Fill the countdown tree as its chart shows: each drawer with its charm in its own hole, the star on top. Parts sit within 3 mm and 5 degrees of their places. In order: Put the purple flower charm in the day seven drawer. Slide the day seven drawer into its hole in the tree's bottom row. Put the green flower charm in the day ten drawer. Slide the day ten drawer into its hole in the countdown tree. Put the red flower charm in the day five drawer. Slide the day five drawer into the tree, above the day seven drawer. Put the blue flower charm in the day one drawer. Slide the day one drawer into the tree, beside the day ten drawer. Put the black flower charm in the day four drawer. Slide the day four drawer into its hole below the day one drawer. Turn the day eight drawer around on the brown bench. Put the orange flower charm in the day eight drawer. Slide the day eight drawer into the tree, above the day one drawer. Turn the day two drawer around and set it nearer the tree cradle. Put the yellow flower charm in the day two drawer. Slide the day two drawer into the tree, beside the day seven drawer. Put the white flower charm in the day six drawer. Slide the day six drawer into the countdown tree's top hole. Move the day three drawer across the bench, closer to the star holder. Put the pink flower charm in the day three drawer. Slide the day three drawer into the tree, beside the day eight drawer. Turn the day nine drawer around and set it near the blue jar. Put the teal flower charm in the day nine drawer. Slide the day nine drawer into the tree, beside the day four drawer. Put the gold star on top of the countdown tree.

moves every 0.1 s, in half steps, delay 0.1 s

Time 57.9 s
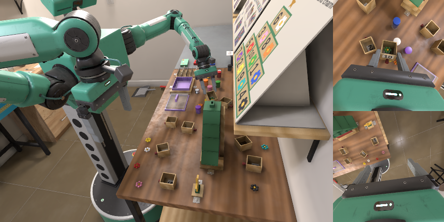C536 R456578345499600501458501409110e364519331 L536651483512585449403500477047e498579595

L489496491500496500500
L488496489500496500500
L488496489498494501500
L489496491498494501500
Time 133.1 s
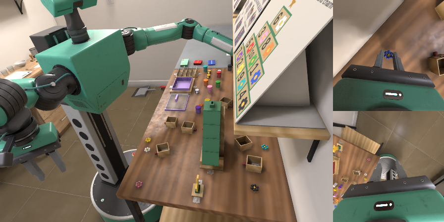C536 R414599329499600501410500457041e320545335 L596667494515591461406501466026e517589570

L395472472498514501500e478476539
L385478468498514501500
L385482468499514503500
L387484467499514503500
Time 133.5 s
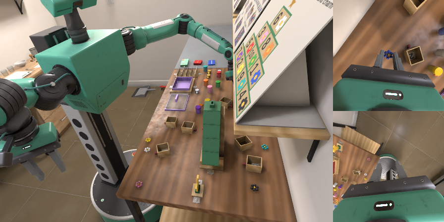C536 R413599329500600501410500457041e320545335 L578661489512591460404501473026e512584579

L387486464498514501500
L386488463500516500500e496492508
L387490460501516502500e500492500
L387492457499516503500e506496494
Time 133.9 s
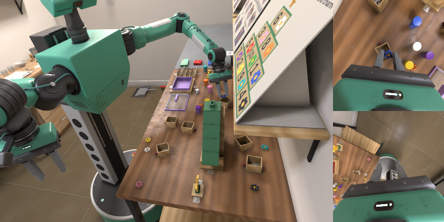C536 R413599329500600501410500457041e320545335 L550658480508591458401501485027e509582584

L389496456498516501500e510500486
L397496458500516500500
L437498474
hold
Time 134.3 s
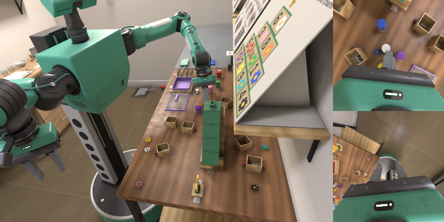C536 R413599329500600501410500457041e320545335 L527657470503591458400501496000e510582582

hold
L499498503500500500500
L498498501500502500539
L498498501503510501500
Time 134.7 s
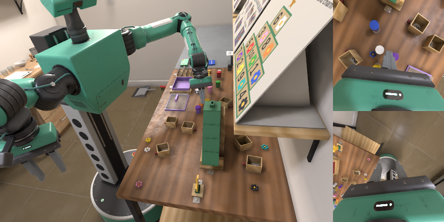C536 R414599329500600501410500457041e320545335 L524657469502591458400501497000e511582581

L499498503508520502500
L504498507516536499500
L511502509521550496500
L516504509524556493500
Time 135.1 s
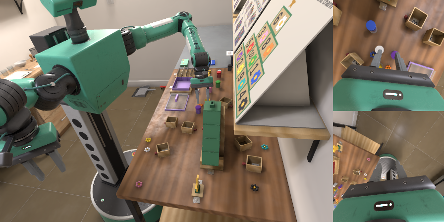C536 R413599329500600501410500457041e320545335 L525657470495593465401500513039e513581578

L521504510525558491500e529484447
L531506511523560487500e526482449
L541510511522560486500e525488447
L545512511519558482500e521492452
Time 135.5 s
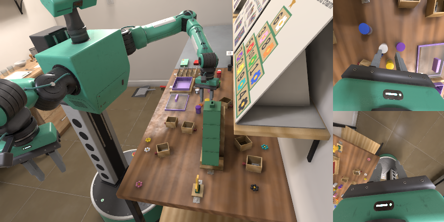C536 R413599329500600501410500457041e320545335 L530658472490598485416500555039e519578568

L542514508515552483500
L526516507511538488500
L509512503506522491500
L502506503502510496500
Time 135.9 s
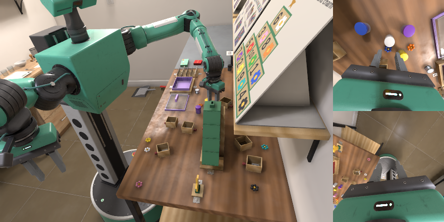C536 R414599329500600501410500457041e320545335 L538662473498600499443500582039e522577560

hold
hold
hold
hold
L498508501499498498500
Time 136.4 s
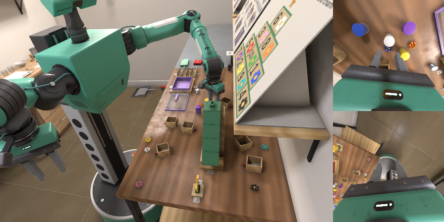C536 R413599329500600501410500457041e320545335 L538662473499600500447500585039e523577560

L498520501499496498500
L497534502499494498500
L499542503500492500500
L499536503
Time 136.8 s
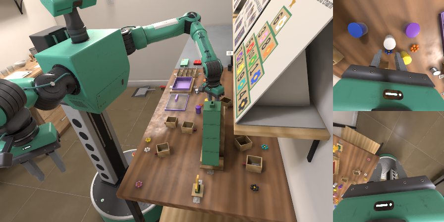C536 R413599329500600501410500457041e320545335 L538668473500600500444500583039e523579559

L498524501
hold
L499500503499500498461
L499498503
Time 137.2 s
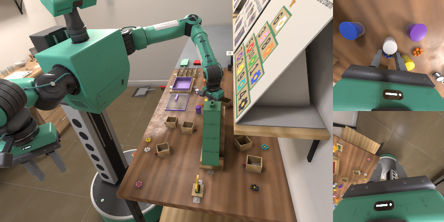C536 R413599329500600501410500457041e320545335 L538673473500600500442500582039e523582558

hold
hold
L498496501
Re503502498 L498486501e501488497
L498472501
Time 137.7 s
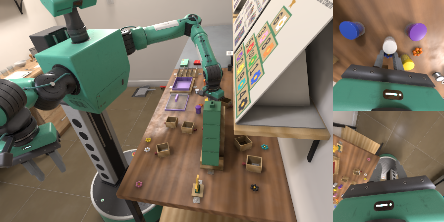C536 R413599329500600501410500457041e320545335 L538672473501600500442500582026e523582558

L498466501
L499466503
L498470501500498500500
L498470501
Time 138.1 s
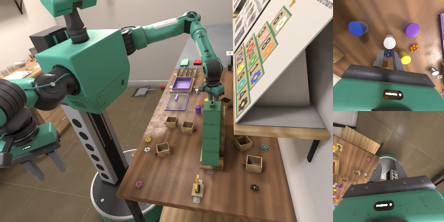C536 R413599329500600501410500457041e320545335 L538665473501600500442501582026e523579559

L496460501500498500500
L488450496500496500500
L461456488500490500500
L434470477500482500500e506480479
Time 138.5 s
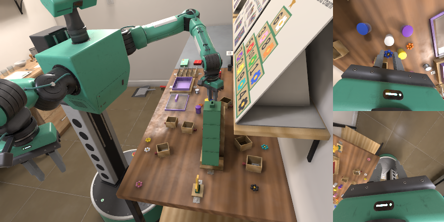C536 R413599329500600501410500457041e320545335 L536657473501600500440501580026e522575561

L411490468501474502500
L396506463499468503500
L391514462498464501500
L389512463498462501500
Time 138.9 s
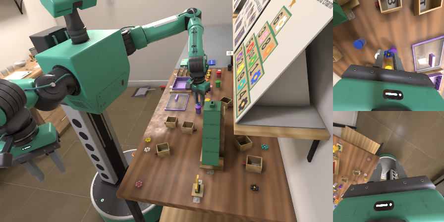C536 R413599329500600501410500457041e320545335 L516656465501600500424500566026e524573555

L387510464498462501500e518508430
L391510467500464500500e518508423
L398514469501468502500e515516418
L409516474499470503500
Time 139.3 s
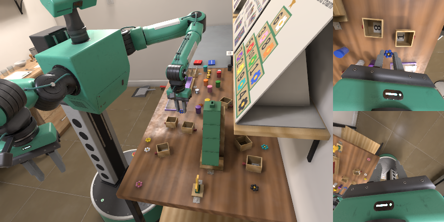C536 R413599329500600501410500457041e320545335 L493658457501600500409501542026e528575540

L437514484498476501500
L464510493498486501500
L484506498
L496502501500498500500
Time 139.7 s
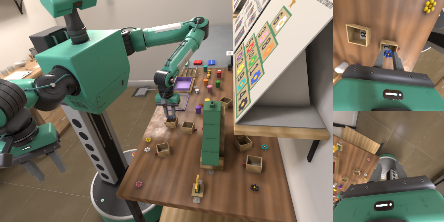C536 R413599329500600501410500457041e320545335 L481661453500600500404500529026e530580528

hold
L499498503
hold
hold
hold
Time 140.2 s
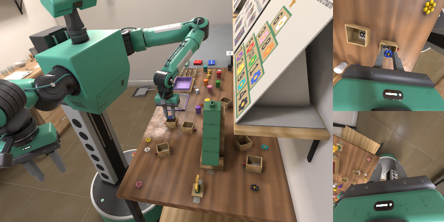C536 R413599329500600501410500457041e320545335 L481661453500600500404500528026e530580527

hold
hold
L499500503
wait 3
L499500503
L502502503
L504504502498498501500
L504504502
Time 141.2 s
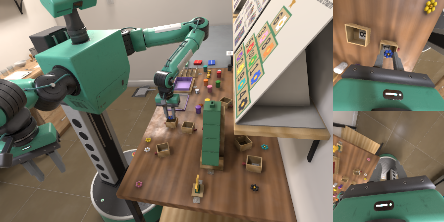C536 R413599329500600501410500457041e320545335 L481662453500600500404500528026e530580527

L501506502
L499508503
L499508503
L499508503
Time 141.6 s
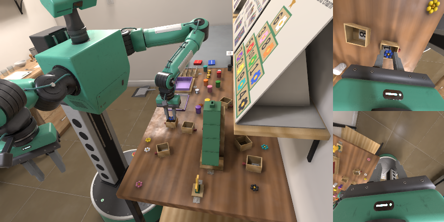C536 R413599329500600501410500457041e320545335 L482664453500600500404500527026e530582528

L499510503
L498510501
L498510501
L499510503
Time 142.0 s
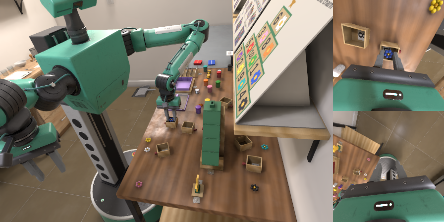C536 R413599329500600501410500457041e320545335 L482666453500600500404500527026e530583528

L499508503
L499508503
L499510503
L499510503
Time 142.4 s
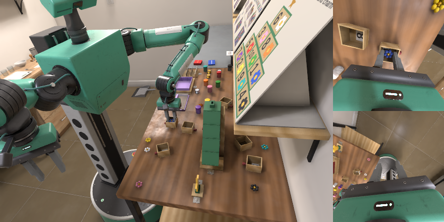C536 R413599329500600501410500457041e320545335 L482668453500600500404500527026e530585528

L498508501
L498508501
L499508503500500500510
L499504503500500500507
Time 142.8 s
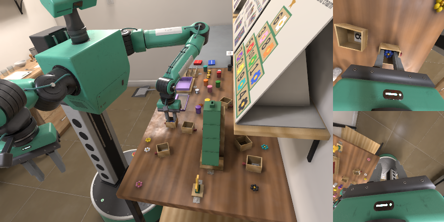C536 R413599329500600501410500457041e320545335 L482671453500600500404500527027e530586527

hold
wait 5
L499502503500500500494
hold
hold
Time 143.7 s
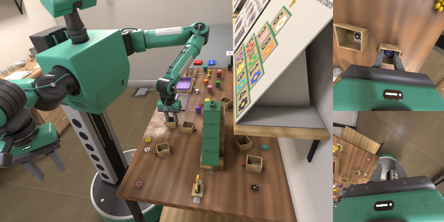C536 R413599329500600501410500457041e320545335 L482671453500600500404500527029e530586527

L499500503
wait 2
L499496503
L499492503499500498490
L498492501499500498477
hold
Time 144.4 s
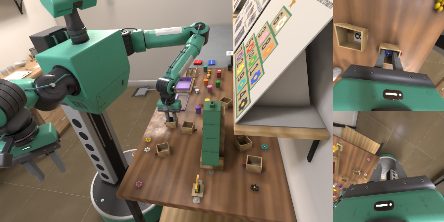C536 R413599329500600501410500457041e320545335 L482670453500600500404500527022e530586527

hold
hold
hold
L499500503500502500500
hold
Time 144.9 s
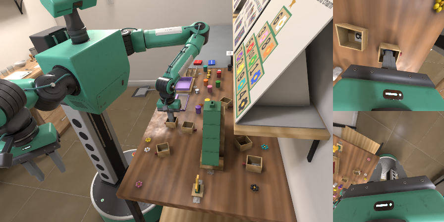C536 R413599329500600501410500457041e320545335 L482670453500600500404500528000e530586527

L499498503500502500500
L499498503500504500500
hold
L499500503500502500500
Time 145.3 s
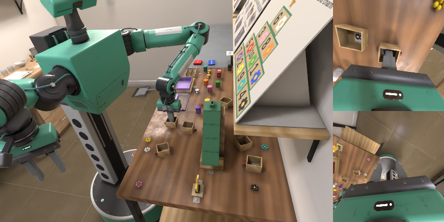C536 R413599329500600501410500457041e320545335 L482670453500600500405500530000e530586527

hold
L500498500498502501500
L498498501498504501500
hold
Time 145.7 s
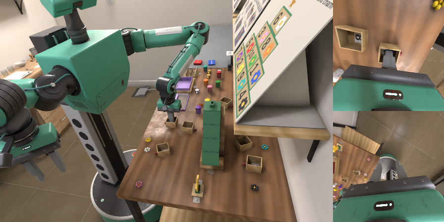C536 R413599329500600501410500457041e320545335 L482670453500600500405500531000e530586527

L499500503500502500500
L501498502500502500500
L499498503500502500500e499494496
L498498501499502498500e500492493
